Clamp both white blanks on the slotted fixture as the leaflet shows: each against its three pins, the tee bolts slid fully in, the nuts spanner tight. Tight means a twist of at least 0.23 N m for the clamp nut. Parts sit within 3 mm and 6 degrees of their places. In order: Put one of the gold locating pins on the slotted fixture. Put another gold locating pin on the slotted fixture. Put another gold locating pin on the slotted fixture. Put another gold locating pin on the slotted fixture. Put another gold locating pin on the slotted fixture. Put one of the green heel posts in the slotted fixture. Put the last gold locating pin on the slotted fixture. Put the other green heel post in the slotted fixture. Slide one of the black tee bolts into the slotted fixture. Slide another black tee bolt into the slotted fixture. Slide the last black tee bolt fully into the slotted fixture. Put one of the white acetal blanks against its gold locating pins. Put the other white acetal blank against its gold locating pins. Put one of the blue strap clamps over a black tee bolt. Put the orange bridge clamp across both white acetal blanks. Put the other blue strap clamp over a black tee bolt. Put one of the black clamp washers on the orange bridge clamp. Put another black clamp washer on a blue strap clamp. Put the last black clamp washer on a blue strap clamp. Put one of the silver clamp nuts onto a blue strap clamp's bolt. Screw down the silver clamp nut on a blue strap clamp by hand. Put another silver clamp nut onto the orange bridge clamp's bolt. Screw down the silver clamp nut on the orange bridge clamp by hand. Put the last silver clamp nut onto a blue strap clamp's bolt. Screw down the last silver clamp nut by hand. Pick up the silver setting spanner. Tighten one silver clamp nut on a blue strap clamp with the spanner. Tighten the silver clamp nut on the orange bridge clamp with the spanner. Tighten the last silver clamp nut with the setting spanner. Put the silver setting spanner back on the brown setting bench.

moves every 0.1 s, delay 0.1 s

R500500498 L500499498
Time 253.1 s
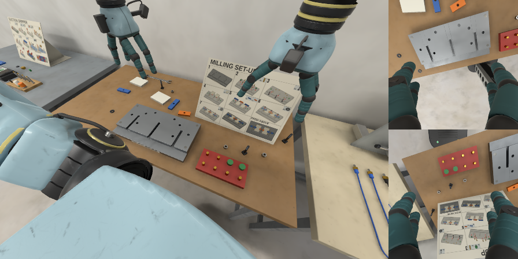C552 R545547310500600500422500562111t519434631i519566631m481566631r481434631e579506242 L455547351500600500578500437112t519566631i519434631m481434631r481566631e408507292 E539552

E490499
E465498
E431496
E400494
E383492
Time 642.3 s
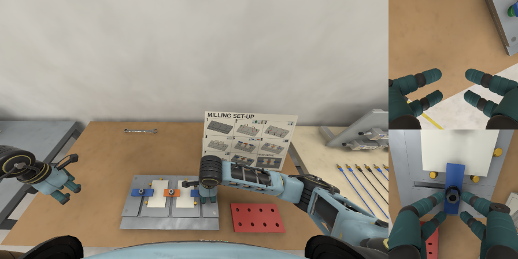C550 R513645290500600501479499598023t519480631i519520631m481519631r481480631e587601274 L389626287500600500582500442029t519523609i519477609m481477609r481523609e377549214 E500550

R493500510499419500500
R491499507499418500500
R490499505500418500500
R489499502500418501500
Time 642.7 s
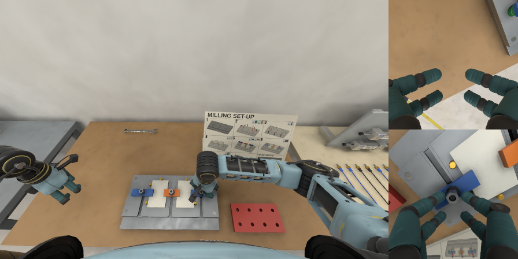C550 R510645293500600500412500547023t519480631i519520631m481520631r481480631e587593283 L389626287500600500582500442029t519523609i519477609m481477609r481523609e377549214 E500550

R489499500500419501500
R489499497500419500500
R489499494500419500500
R491500492500419500500
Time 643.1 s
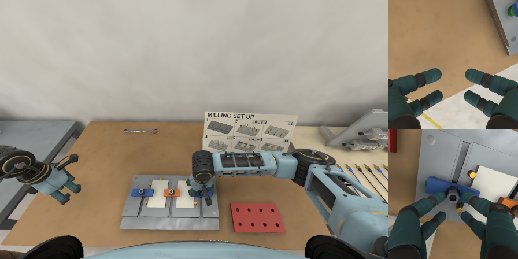C550 R507645293500600500407500462023t519480631i519520631m481520631r481480631e584587289 L389626287500600500582500442029t519523609i519477609m481477609r481523609e377549214 E500550

R492500490500418500500
R495499488500418500500
R497499487500418500500e491478514
R500499486500419500500e493477513
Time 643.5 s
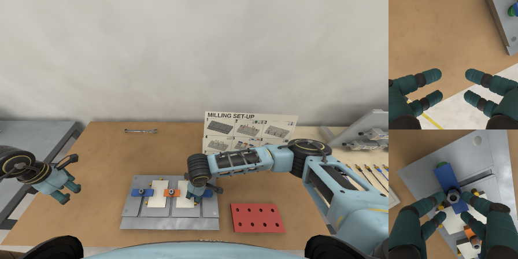C550 R504645290500600500470500405023t519480631i519520631m481520631r481480631e580582294 L389626287500600500582500442029t519523609i519477609m481477609r481523609e377549214 E500550

R503499487500419500500
R506499487500419500500
R508500489500418500500
R511500491500418500500
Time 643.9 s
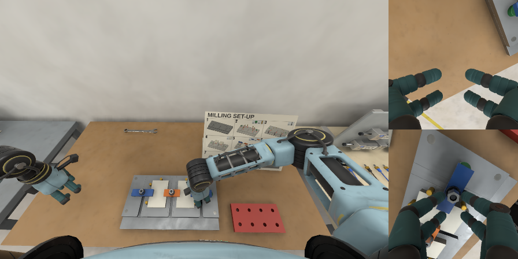C550 R505645286500600500554500416023t519480631i519520631m481520631r481480631e579575298 L389626287500600500582500442029t519523609i519477609m481477609r481523609e377549214 E500550

R512500492500422500500
R510499495500443500500
R506499497500467500500
hold
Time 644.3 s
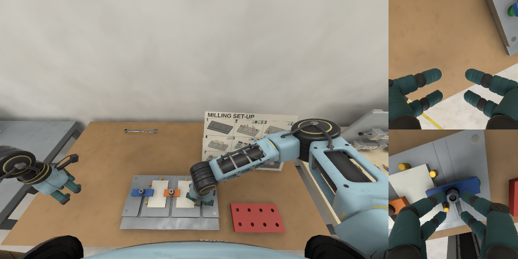C550 R507645284500600500597501477023t519480631i519520631m481520631r481480631e579568300 L389626287500600500582500442029t519523609i519477609m481477609r481523609e377549214 E500550

hold
hold
hold
Rt500506500i500495500m500495500r500505500
hold
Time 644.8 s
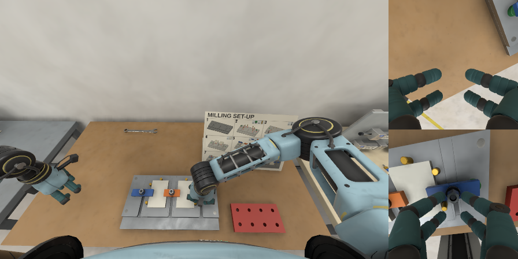C550 R508645284500600500599500484022t519481631i519520631m481520631r481480631e579567300 L389626287500600500582500442029t519523609i519477609m481477609r481523609e377549214 E500550

Rt500506500r500505500
Ri500496500m500496500r500504500
Rt500507497i500491497m500492497r500509497
Rt500512494i500482492m500484493r500516492
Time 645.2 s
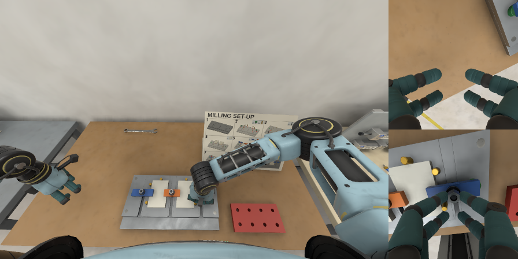C550 R508645284500600500599500484014t519486632i519516631m481514631r481486631e579567300 L389626287500600500582500442029t519523609i519477609m481477609r481523609e377549214 E500550

R501500499500503500500t500513494i500480491m500484492r500517492
R497500500500522500500t500510495i500483492m500491495r500509495
R494500502500545500500t500509496i500484493m500494497r500506497
R492500504500563500500
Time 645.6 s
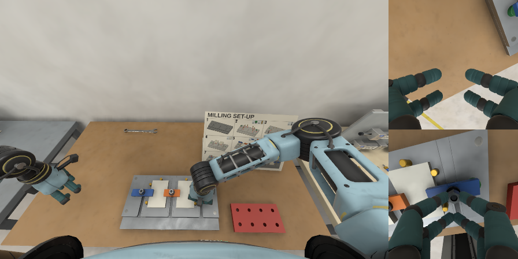C550 R507645284500600500596500474011t519487630i519515631m481506627r481495627e579568300 L389626287500600500582500442029t519523609i519477609m481477609r481523609e377549214 E500550

R492499506500572500500t500511495i500483492m500493496r500507496
R493499508500575500500t500512495i500481492m500491496r500509496
R495500509500576500500i500481491r500509495
R497500510500576500500t500513495i500480491m500490495r500510495
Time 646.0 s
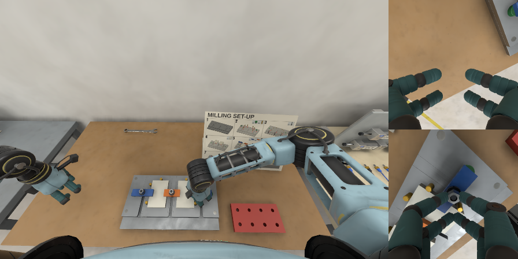C550 R505645286500600500561500421011t518487630i519515631m481506627r481495627e579574298 L389626287500600500582500442029t519523609i519477609m481477609r481523609e377549214 E500550

R499500511500576500500
R502500511501576500500t500512495
R504500510501576500500
R507500509500576500500i500481491m500491496r500509496
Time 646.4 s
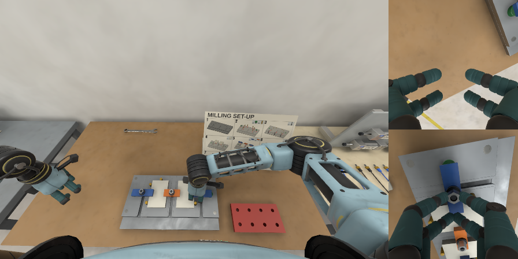C550 R504645290500600500474499404011t518487630i519515631m481506627r481495627e580580295 L389626287500600500582500442029t519523609i519477609m481477609r481523609e377549214 E500550

R509500508500576500500
R511500507500576500500e510514488
R512500505500576499500e510515487
R513499502500576499500t500511496i500482492m500492496r500508496
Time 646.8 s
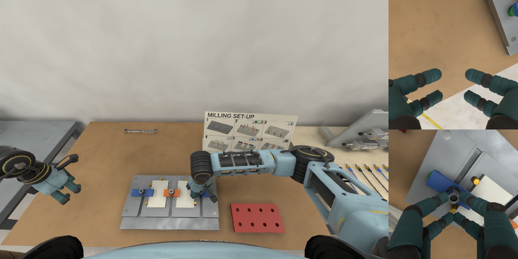C550 R506645293500600500412499453011t518487630i519515631m481506628r481495628e583585291 L389626287500600500582500442029t519523609i519477609m481477609r481523609e377549214 E500550

R513499500500576500500
R513499497500576500500
R512500495501576500500t500511496i500483493m500493497r500507497
R511500493500577500500t500510496i500484493r500506497
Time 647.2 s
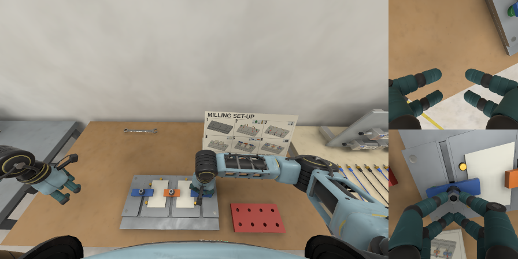C550 R510645293500600499403500523011t518487631i519515631m481506628r481495628e586591286 L389625287500600500582500442029t519523609i519477609m481477609r481523609e377549214 E500550

R510500491500577500500m500494497
R508500489500576500500i500485493r500505497
R506500488500576499500m500495497e500520477
R503500487500576499500t501509496e496521477
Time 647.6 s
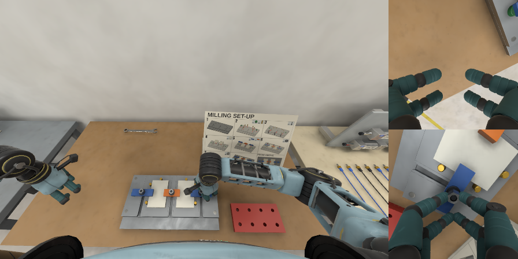C550 R513645291499600500459500591011t518487631i519515631m481506628r481494628e588597278 L389625287500600500582500442029t519523609i519477609m481477609r481523609e377549214 E500550

R501500487500576499500
R498499488501576500500t500510496i499484493m500493497r500507497
R497499488501573500500t500512495i499482492m500491496r500509496
R497499491501554500500t500513495i500480491m500490495r500510495
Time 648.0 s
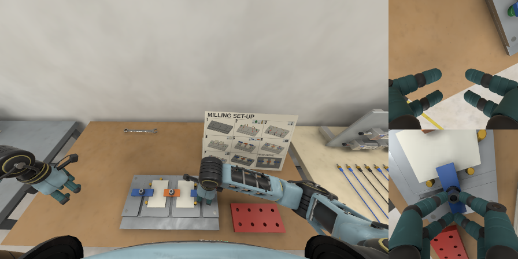C550 R513645287500600500539500592011t519487631i519515630m481507627r481495627e586604271 L389626287500600500582500442029t519523609i519477609m481477609r481523609e377549214 E500550

hold
R500500497500513500500
Rt500512495i500481491r500509495
hold
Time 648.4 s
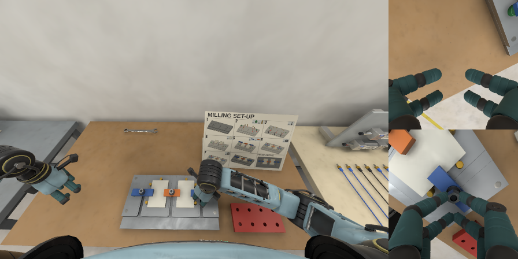C550 R512645286500600500569500572011t519487631i519514630m481506627r481495627e584608265 L389626287500600500582500442029t519523609i519477609m481477609r481523609e377549214 E500550

R501499499t500511495i500482492m500492496r500508496
Rt500509497i500486494m500494497r500506497
Rt500503499i500495498m500498499r500502499
Rt500499500i500501500m500501500r500499500
Rt500497500i500503500m500503500r500497500
Rt500495500i500504500m500504500r500495500
Rr500496500
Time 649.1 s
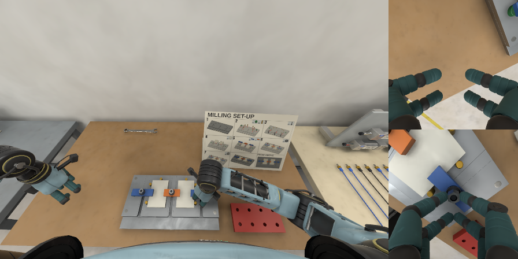C550 R512645285500600500570500572016t519484631i519517631m481509628r481493627e583609265 L389626287500600500582500442029t519523609i519477609m481477609r481523609e377549214 E500550

Ri500501500m500503501r500496501
Rm500506502r500494502
R502500500500496500500t500499500i500501500m500507502r500493502
R503500503500476500500m500507502r500493502
R505500506500452500500m500505502r500495502e511483521
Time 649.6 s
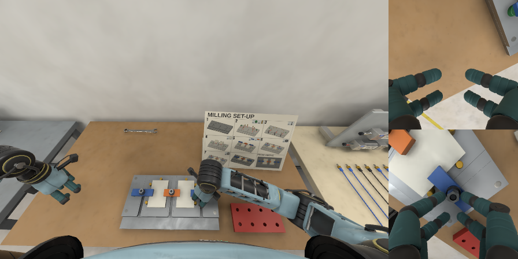C550 R512645285500600500569500572021t519481631i519519631m481515629r481486629e583609265 L389626287500600500582500442029t519523609i519477609m481477609r481523609e377549214 E500550

R505500509500433500500e514476529
R505500511500423500500r500498501
R503499512500420500500
R500499512500419501500
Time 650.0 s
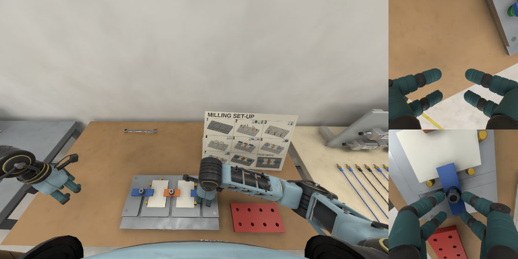C550 R513645288500600500518500598023t519480631i519520631m481519631r481481631e587603272 L389626287500600500582500442029t519523609i519477609m481477609r481523609e377549214 E500550

R497499511500419501500r500499500
R494500509499419500500
R492499508500419500500
R490499506500419500500
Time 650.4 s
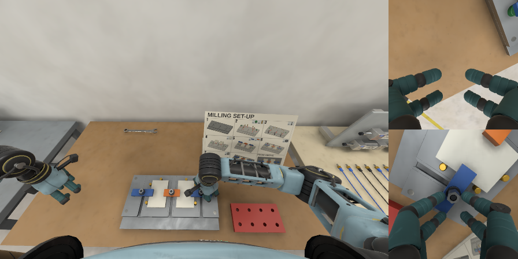C550 R512645291500600500445500583023t519480631i519520631m481520631r481480631e588595280 L389626287500600500582500442029t519523609i519477609m481477609r481523609e377549214 E500550

R489499503500418500500
R488499500500418500500e489478523
R489499497499418500500
R489499495499419500500
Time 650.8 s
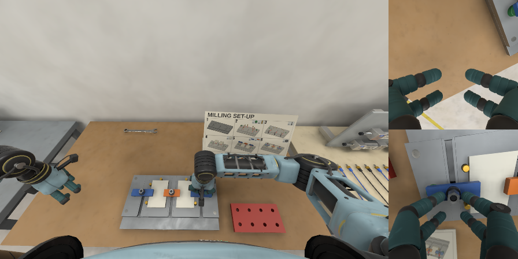C550 R508645293500600500400500500023t519480631i519520631m481520631r481480631e585589287 L389626287500600500582500442029t519523609i519477609m481477609r481523609e377549214 E500550

R491499493500419500500
R492500491500419500500
R494500488500418500500
R496500487500418500500
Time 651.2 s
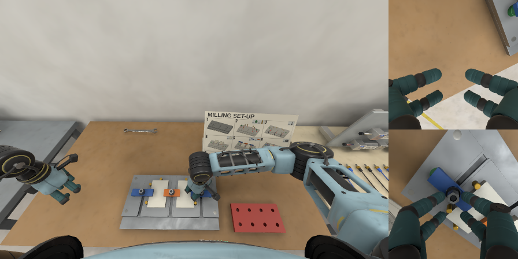C550 R505645291500600500436500423023t519480631i519520631m481520631r481480631e581583293 L389625287500600500582500442029t519523609i519477609m481477609r481523609e377549214 E500550

R499499486500418500500
R502499487500419500500
R505499487500419500500
R508499488499419500500
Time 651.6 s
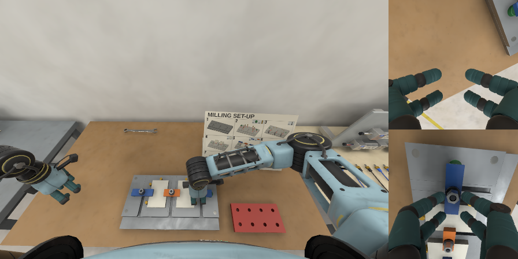C550 R504645288500600501519501402023t519480631i519520631m481520631r481480631e579577297 L389625287500600500582500442029t519523609i519477609m481477609r481523609e377549214 E500550

R510499490499419500500
R511499492499422500500
R509500495500443500500e500480506
R506500497500466500500
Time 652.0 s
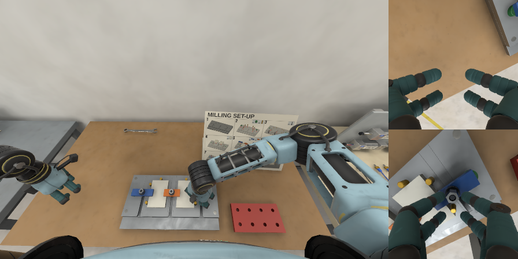C550 R506645285500600500587500451023t519480631i519520631m481520631r481480631e579570299 L389625287500600500582500442029t519523609i519477609m481477609r481523609e377549214 E500550

R503500498
hold
hold
hold
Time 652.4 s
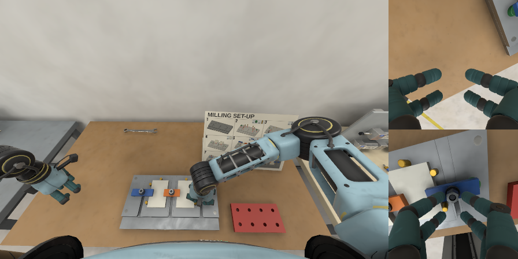C550 R508645284500600500598500478023t519480631i519520631m481520631r481480631e579567300 L389625287500600500582500442029t519523609i519477609m481477609r481523609e377549214 E500550

Rt500505500i500496500m500495500r500505500
hold
Rt500505500m500495500
Rt500504500i500496500m500496500r500505500
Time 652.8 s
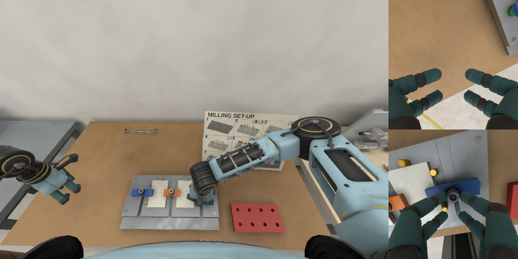C550 R508645284500600500598500478017t519484631i519518631m481517631r481483631e579567300 L389625287500600500582500442029t519523609i519477609m481477609r481523609e377549214 E500550

Rt500500501i500496500
Rt500503499i500497499m500497499r500503499
Rt500509496i500488495m500488495r500511495
Rt500515493i500481491m500481491r500518491
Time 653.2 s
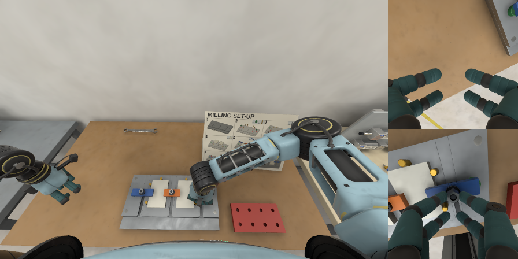C550 R508645284500600500598500478014t519485632i519516631m481513631r481487631e579567300 L389625287500600500582500442029t519523609i519477609m481477609r481523609e377549214 E500550

R501500499500504500500t500513494m500484492r500515492
R498499501500523500500m500489495r500511495
R495499502500545500500t500512495i500482492
R493499504500563500500
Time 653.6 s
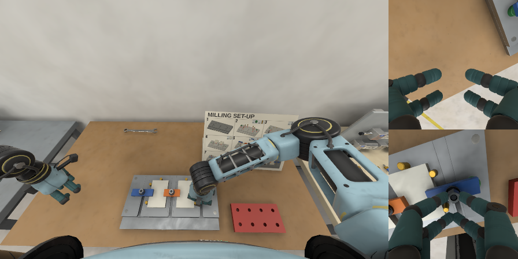C550 R507645284500600500595500468011t519487630i519515630m481505628r481494628e579567300 L389625287500600500582500442029t519523609i519477609m481477609r481523609e377549214 E500550

R492499506501572500500
R494500508501575500500m500490495r500510495
R496500510501576500500
R498499510500576500500t500511496i500483493m500491495r500509496
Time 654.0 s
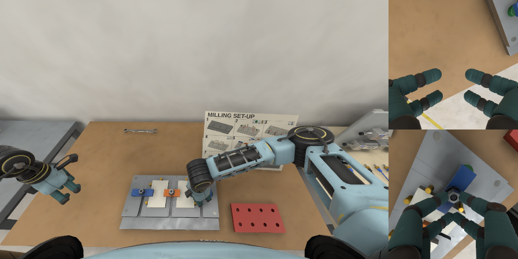C550 R505645286500600500556500417011t519487630i519515630m481505628r481494628e579573298 L389625287500600500582500442029t519523609i519477609m481477609r481523609e377549214 E500550

R500499511500576500500
R503499510500576500500
R505500510501576500500t500511496i500484494m500492496
R507500509501576500500t500510496i500485494r500508496
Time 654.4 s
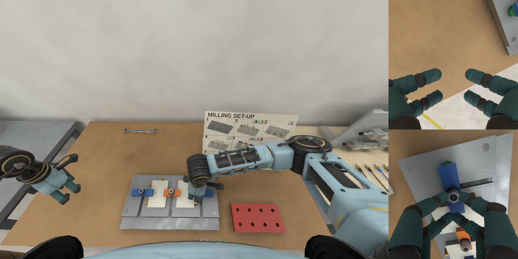C550 R504645290500600499468499405011t518487631i519515630m481505628r481494628e580579295 L389625287500600500582500442029t519523609i519477609m481477609r481523609e377549214 E500550

R509500508501576500500i500486494m500493497r500507497
R511499506500576500500t500509496m500494497r500506497
R512500504500577500500t500509497i500487495
R513500502500576500500m500495498
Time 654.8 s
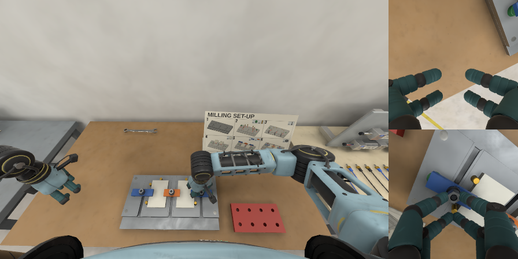C550 R507645293500600500409500459011t518487631i519515631m481506628r481494628e583585291 L389625287500600500582500442029t519523609i519477609m481477609r481523609e377549214 E500550

R513500499500576500500t500508497r500505498
R513500497500576500500e510516482
R512500494500576500500i500488496m500495498r500504498
R511500492500576499500t500507497i500489496m500496498
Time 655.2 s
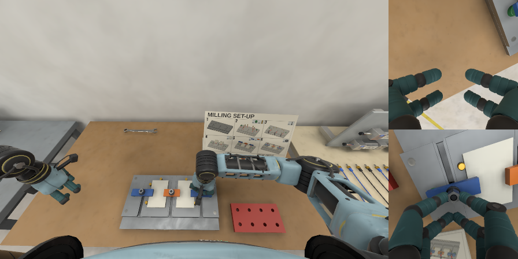C550 R510645293499600500408500538011t518487631i519515631m481506628r481493628e586591285 L389625287500600500582500442029t519523609i519477609m481477609r481523609e377549214 E500550

R510500490500576499500
R507500488500576499500r500503499
R505500488500577500500r500504498
R503500487501577500500t501508497i499488495
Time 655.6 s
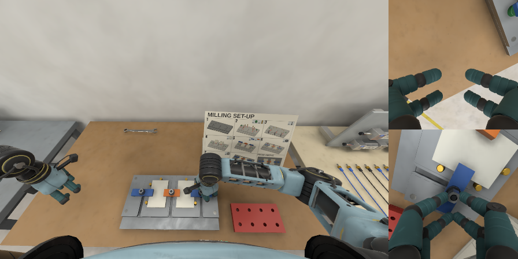C550 R513645290500600500465500594012t518487631i519515631m481506628r481493628e588597278 L389625287500600500582500442029t519523609i519477609m481477609r481523609e377549214 E500550

R501500487501577500500i499488495m500495498r500505498
R498500487500576499500i499487495e489522473
R496500488500572500500i499488495e486521475
R497500492500553500500
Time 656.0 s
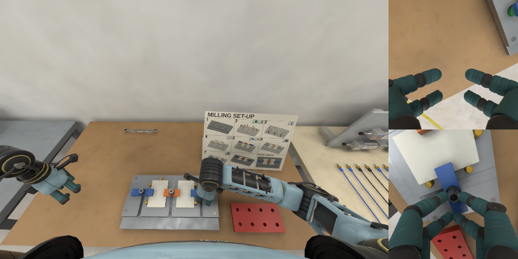C550 R513645287500600500535500594012t519487631i519515631m481506628r481493628e586605270 L389625287500600500582500442029t519523609i519477609m481477609r481523609e377549214 E500550

R498499495500531500500
hold
hold
hold
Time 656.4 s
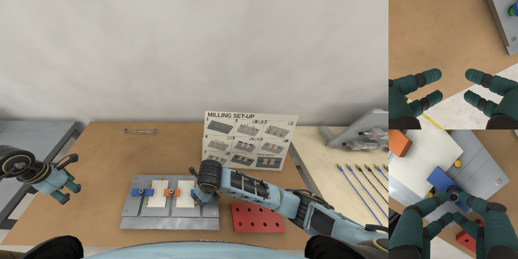C550 R512645285500600499574501568011t519487631i519515631m481506628r481493628e584608265 L389625287500600500582500442029t519523609i519477609m481477609r481523609e377549214 E500550

hold
R501500499501500500500t500506498i500491497m500496498r500504498
Rt500502499i500497499m500499499r500501499
Rt500499500i500501500m500501500r500499500
Rt500497500i500503500m500503500r500497500
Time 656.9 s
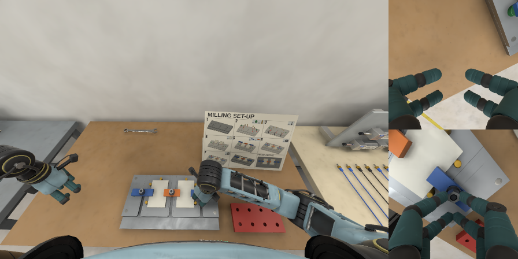C550 R512645285500600500574500567013t519486631i519515631m481506628r481493628e584608265 L389625287500600500582500442029t519523609i519477609m481477609r481523609e377549214 E500550

Rt500495500i500505500m500505500r500495500
Rt500494500i500506500m500510501r500491501
Rt500496500i500502500m500510502r500491502
Rt500499500m500508502r500493502
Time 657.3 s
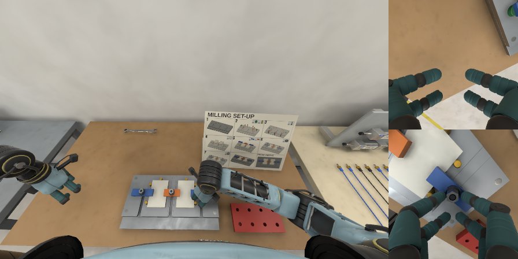C550 R512645285500600500574500567022t519481631i519520631m481511629r481488629e584608265 L389625287500600500582500442029t519523609i519477609m481477609r481523609e377549214 E500550

R501499500500496500500
R503499502500476500500m500503501r500497501
R505499506500452500500
R506500509500433500500
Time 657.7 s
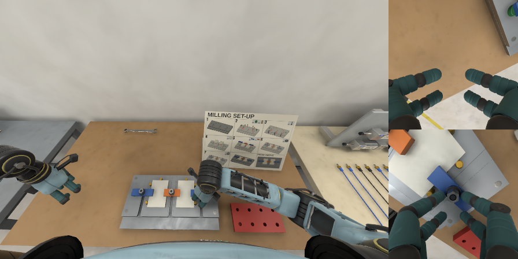C550 R512645286500600500566500576023t519480631i519520631m481519631r481481631e584608266 L389625287500600500582500442029t519523609i519477609m481477609r481523609e377549214 E500550

R506500511500424500500
R503500512499420500500
R500499512499419500500e506472530
R497499511499419500500
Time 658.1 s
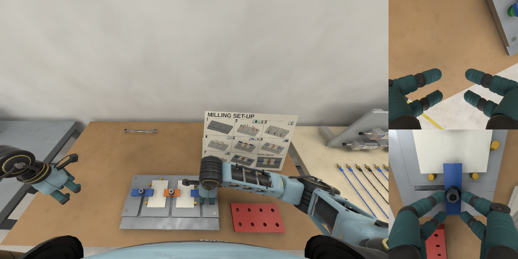C550 R513645289500600500491500600023t519480631i519520631m481520631r481480631e587601274 L389625287500600500582500442029t519523609i519477609m481477609r481523609e377549214 E500550

R495499511500419501500
R493499509500419501500
R491499507500419501500
R489499504500419500500
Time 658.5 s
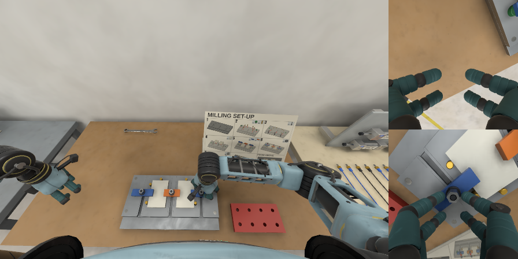C550 R512645292500600500425500566023t519480631i519520631m481520631r481480631e588594282 L389626287500600500582500442029t519523609i519477609m481477609r481523609e377549214 E500550

R488499501500419500500
R488500498500418500500
R489500496500418500500
R490500493500418500500
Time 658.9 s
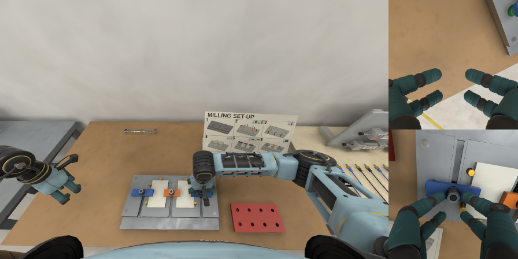C550 R507645293500600500404500474023t519480631i519520631m481520631r481480631e584588288 L389626287500600500582500442029t519523609i519477609m481477609r481523609e377549214 E500550

R491499491500419500500e488479517
R493499489500419500500e489479516
R496499487500419500500e490478515
R499499487500419500500
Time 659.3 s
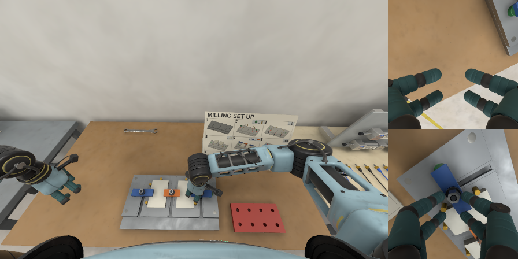C550 R504645291500600500458500409023t519480631i519520631m481520631r481480631e581582294 L389626287500600500582500442029t519523609i519477609m481477609r481523609e377549214 E500550

R502499486500419500500
R505499487500419500500
R507500487500418500500
R509500490500418500500
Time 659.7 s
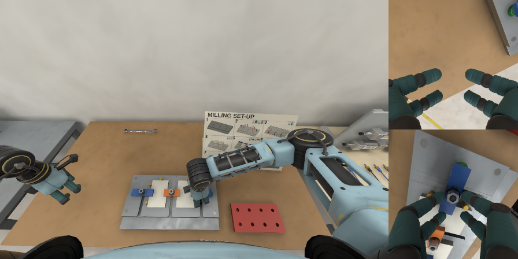C550 R505645287500600500543500410023t519480631i519520631m481520631r481480631e579575297 L389626287500600500582500442029t519523609i519477609m481477609r481523609e377549214 E500550

R510500491500423500500
R508499494500443500500
hold
R503499498500486500500
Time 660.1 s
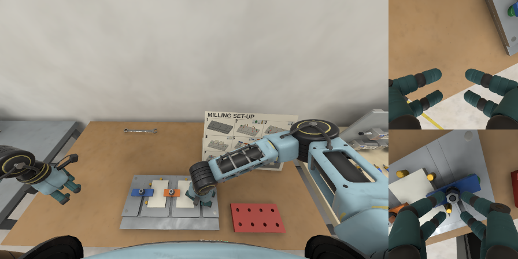C550 R507645284500600500594500465023t519480631i519520631m481520631r481480631e579569300 L389626287500600500582500442029t519523609i519477609m481477609r481523609e377549214 E500550

hold
hold
hold
Rt500505500i500496500m500495500r500505500
hold
